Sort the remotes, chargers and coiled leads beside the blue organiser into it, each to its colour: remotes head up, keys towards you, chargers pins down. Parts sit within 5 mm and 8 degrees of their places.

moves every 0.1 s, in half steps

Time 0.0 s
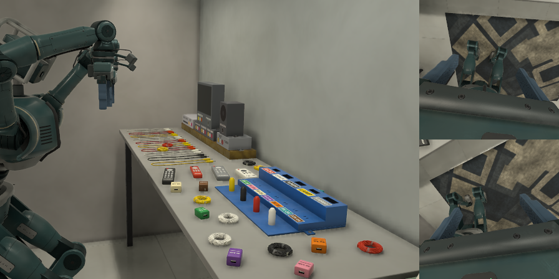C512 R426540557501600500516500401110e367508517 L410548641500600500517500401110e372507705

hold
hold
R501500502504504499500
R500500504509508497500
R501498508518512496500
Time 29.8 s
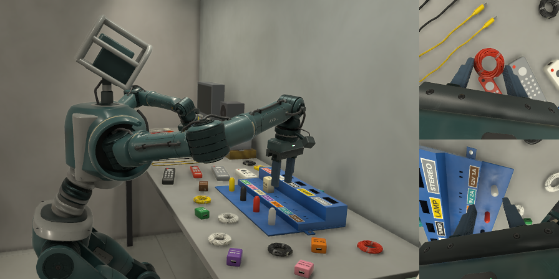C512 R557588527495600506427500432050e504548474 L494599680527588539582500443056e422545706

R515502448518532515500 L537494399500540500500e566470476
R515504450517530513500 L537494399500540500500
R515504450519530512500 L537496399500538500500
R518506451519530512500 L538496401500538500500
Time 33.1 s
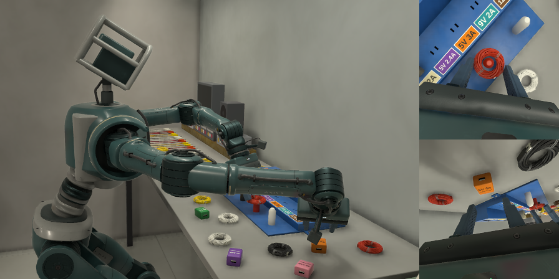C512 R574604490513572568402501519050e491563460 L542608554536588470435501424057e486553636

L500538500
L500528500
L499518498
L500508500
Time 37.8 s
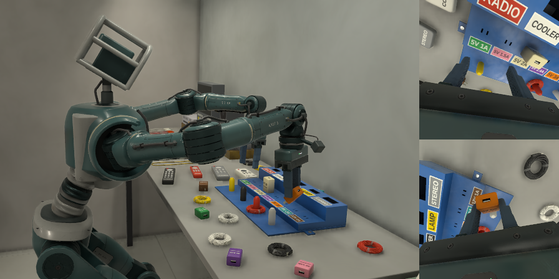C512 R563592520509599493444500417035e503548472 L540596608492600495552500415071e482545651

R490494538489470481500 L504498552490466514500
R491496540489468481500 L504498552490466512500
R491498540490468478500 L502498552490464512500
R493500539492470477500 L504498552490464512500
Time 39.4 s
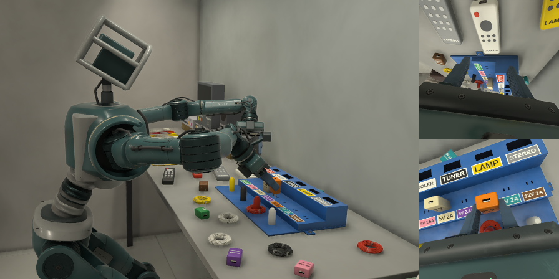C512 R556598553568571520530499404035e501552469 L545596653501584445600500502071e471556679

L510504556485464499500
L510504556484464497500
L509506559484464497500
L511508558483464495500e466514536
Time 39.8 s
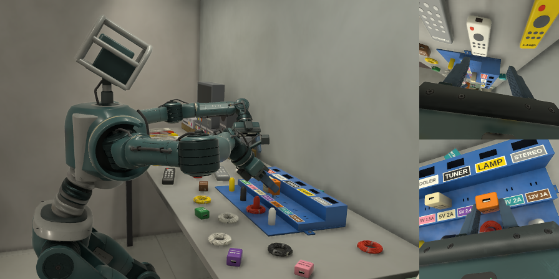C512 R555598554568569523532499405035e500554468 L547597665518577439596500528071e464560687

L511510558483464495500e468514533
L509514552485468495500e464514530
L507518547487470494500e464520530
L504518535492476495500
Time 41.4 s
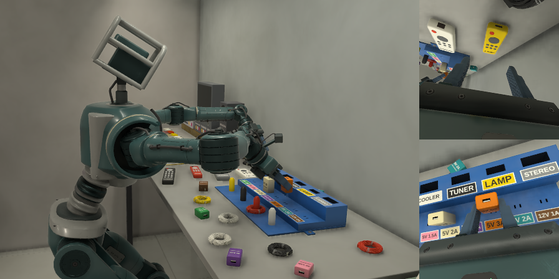C512 R566598560568569523532499405035e511554474 L558600683538569438585500552071e465564700

hold
hold
hold
R500514500 L500506500500500500485
R502528499 L499514503
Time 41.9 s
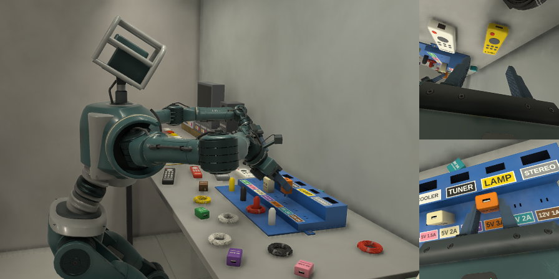C512 R566600560568569523532499405035e511554474 L558601683538569438585500552064e464564700

R502524499 L500520500
R500508500 L500518500
hold
L500504500
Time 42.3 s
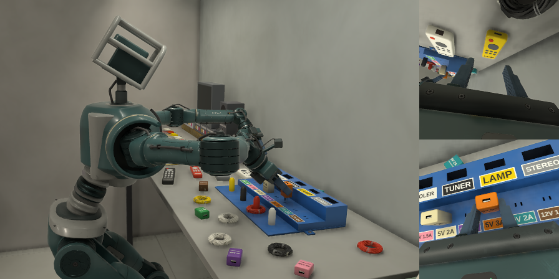C512 R566602560568569523532499405035e511555474 L558604683538569438585500552056e464566700

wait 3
R499504498498500501500
R499508498
R499510498
R500512500
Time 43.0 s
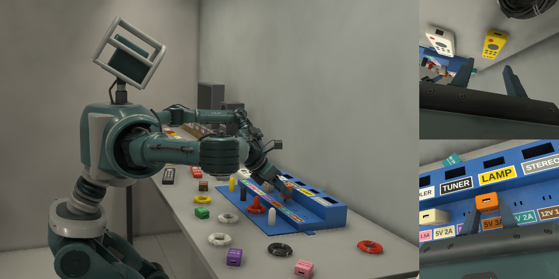C512 R566604560568570522532499405035e511555474 L558604683538569438585500552056e464566700

R500512500
R500512500
R500510500
R500512500
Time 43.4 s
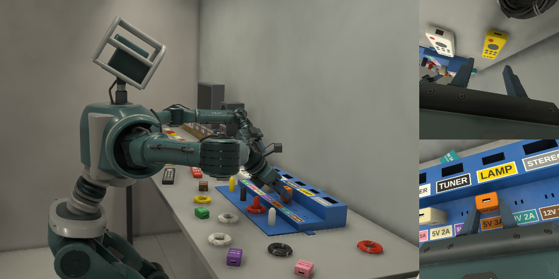C512 R566606559568570522532499405035e512556474 L558604683538569438585500552056e464566700

R500512500
R500512500
hold
hold
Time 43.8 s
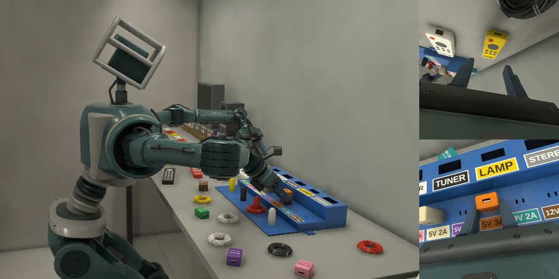C512 R566608560568570523532499405035e512557474 L558604683538569438585500552056e464566700

R499502498499500503513 L508526493
L515550488
R500502500500500500500 L516556486
L510540488500498500500
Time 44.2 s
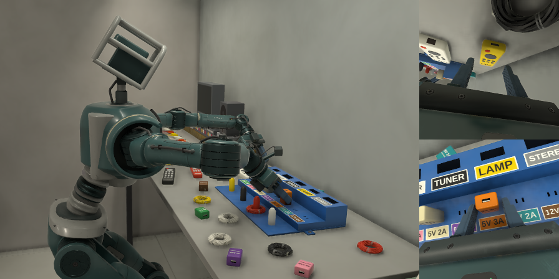C512 R566608559568570522533499405048e512557474 L561612681538569438585500552056e467570698

L507526489
L504520492
L503510497
hold
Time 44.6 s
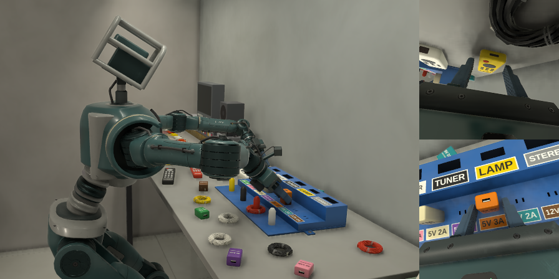C512 R566608559568570522533499405048e512557474 L562617680538569438585500553056e467572697

hold
hold
L500500500500500500460
L500500500500500500460
L500500500500500500460
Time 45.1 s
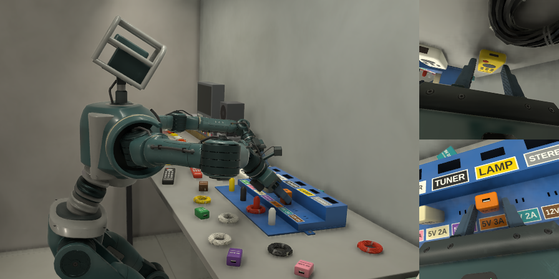C512 R566608559568570522533499405048e512557474 L562617680538569438585500553043e468572697

L500500500500500500460
L500500500500500500490
L500500500500500500490
R493492498 L499492498501502502490
R481480494 L497480499503504503500
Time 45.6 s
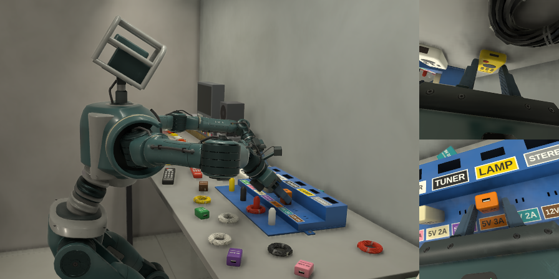C512 R565608559568570522533499405048e512557474 L562616680538569438585500552039e468571697

R474462493499506503500 L495470498510512505500
R475448496498516507500 L491470499518520508500
R491446510497526510500e528458536 L489474500523526511500
R513450525498532511500e546448566 L487476500528528511500
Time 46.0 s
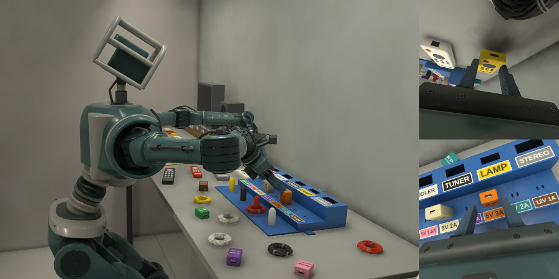C512 R561599559567573515523499403048e513552476 L560610679526578442591500541039e473566693

R533458539498536511500 L485478501527528509500
R543468546499536513500 L484476504529528509500
R546480549499536513500 L483478506528526507500
R549486552500538513500 L484476504528528507500
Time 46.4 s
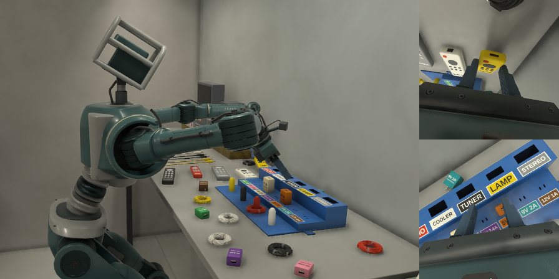C512 R569592568561579497497499400048e524544495 L557606680510589456598499522039e478559688

R551492552502536512500 L482478504527528505500
R554498553503536514500 L482478504529528502500
R551504552504536511500e523496596 L481478507528528500500
R553506551504536511500 L484478508528528500500
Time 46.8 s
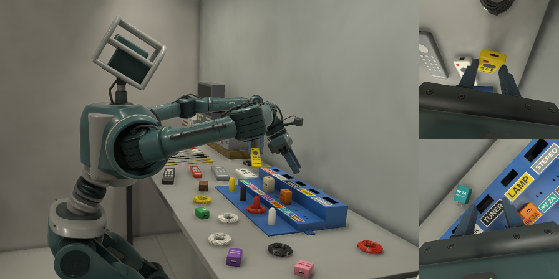C512 R579591579551585483470499404048e530542515 L553601681501597474600499502039e478553686

R555512550506536511500 L482476509528528500500
R555518550506536511500 L484476508527526499500
R553526546506536511500 L484478510526526495500
R549534541507536508500 L484478510526528495500
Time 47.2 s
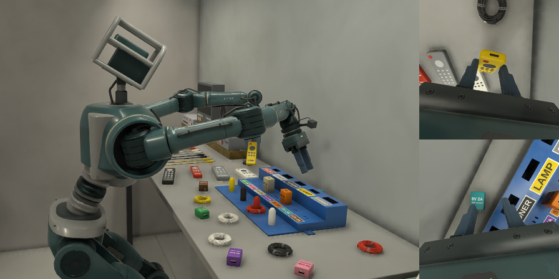C512 R590595590537589475446499416048e532547538 L550596683499600494598500482039e475547688

R541542532507532506500 L484476510528528494500e475468513
R530548519507528506500 L486476507527526492500e473468514
R520540508506520504500 L486476507526526490500e469468516
R511522500 L486476509526528488500e466474519
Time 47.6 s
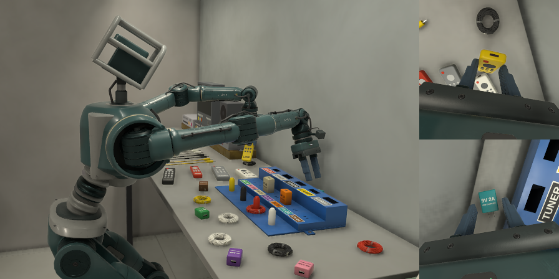C512 R596604595527592472430499428048e529555555 L547591685506599513593500463039e470541691

R504506500501502497500 L486474509525528487500
R502500499 L487474511525528487500
L489474510524528485500
L490474508522528485500
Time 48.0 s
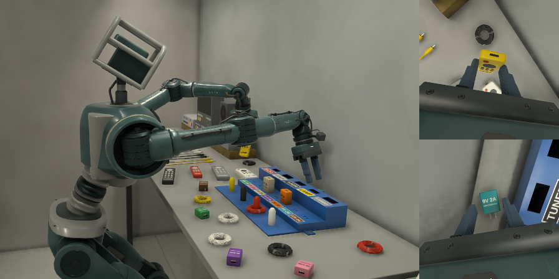C512 R596605595527592473430500429048e529555555 L544586687520594529583499445039e462536695

L490474508522526483500
L490474508521526482500
L490474508520528480500
L491472505520528480500
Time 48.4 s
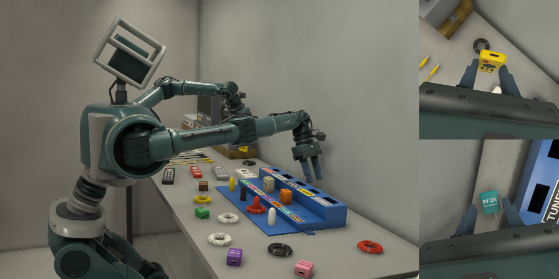C512 R596605595527592473430500429048e529555555 L542581688538585537571499429039e453535700

L491472505518526479500
L493474505516524479500
L495480504512520485500
L498490501506512493500
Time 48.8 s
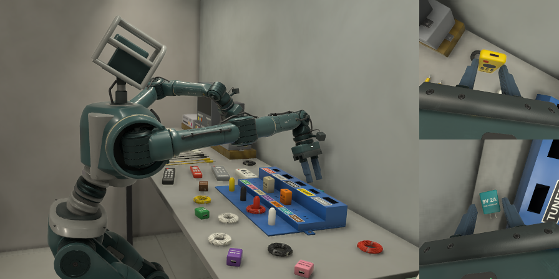C512 R596604595527592473430500429048e529555555 L541575689556574538557500418039e444536705

hold
L500500500
hold
R501508497
R503524497500502500500
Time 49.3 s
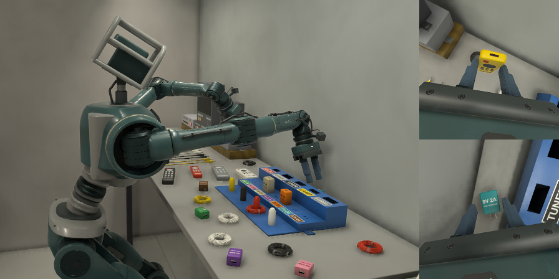C512 R597605594527592473430500429048e529555555 L541575689557573538556500417039e444536705

R506542493 L500500500501500497500
R506550493
R508546493 L500500500500500500500
R505534496
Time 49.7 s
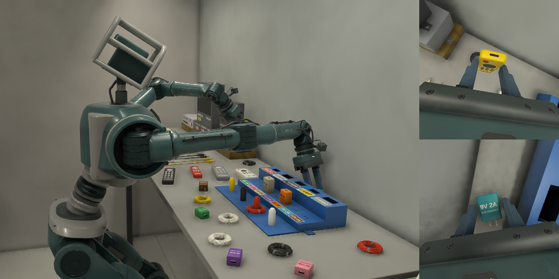C512 R598614593527592472429500430048e530560555 L541575689557573538556500417039e444537705

R501520497
R501508497
hold
hold
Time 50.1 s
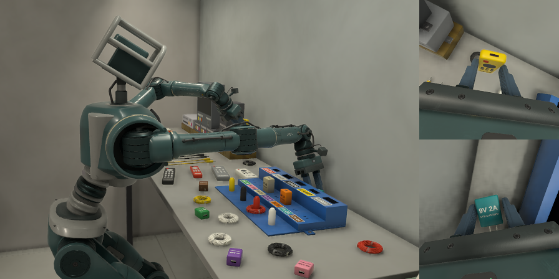C512 R598617593527592472429500429048e530562554 L541575689557573538556500417039e444537705

hold
R499500503500500500460
R501500502500500500460
R500500500500500500460
hold
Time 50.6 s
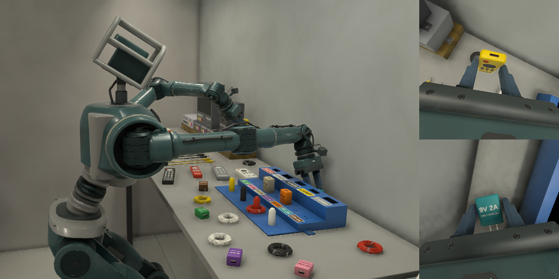C512 R598617593527592473429500429048e530562555 L541575689557573538556500417039e444537705

hold
hold
R500500500500500500460
R500500500500500500490
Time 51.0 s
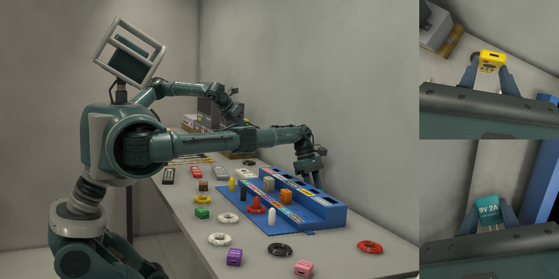C512 R598617593527592473429500429039e530562555 L541575689557573538556500417039e444537705

R500490500500500500490
R500470500500500500490
R500444500
R499422498
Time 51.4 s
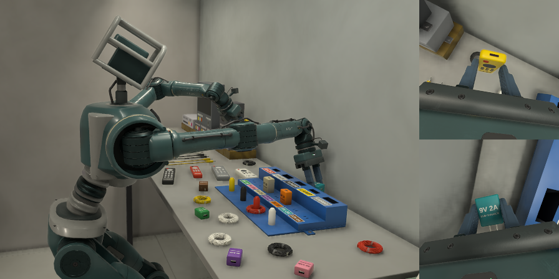C512 R598609593527592472429500429039e530559555 L541575689557573538556500417039e444537705

R487412494e501448485
R467408485500496500500e508434448
R447418477500488500500
R433434474501478502500
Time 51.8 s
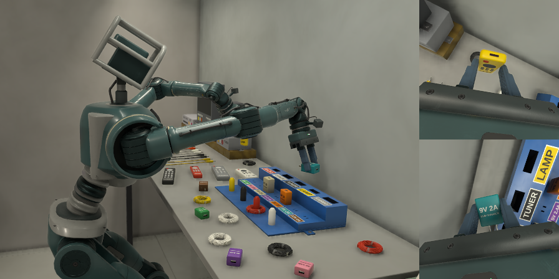C512 R591591589529592474433500425039e531547544 L541575689557573538556500417039e444537705

R422454473499468503500
R415468472499462503500
R410480469501458502500e491478401
R408490470501460502500
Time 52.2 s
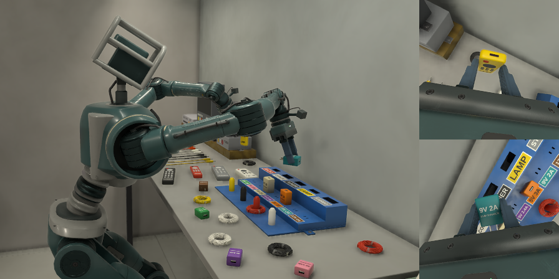C512 R573585583535592483456500410039e531541523 L541575689557573538556500417039e444537705

R408500470500460500500
R411510471500462500500
R415522472501468502500
R419536472499482503500
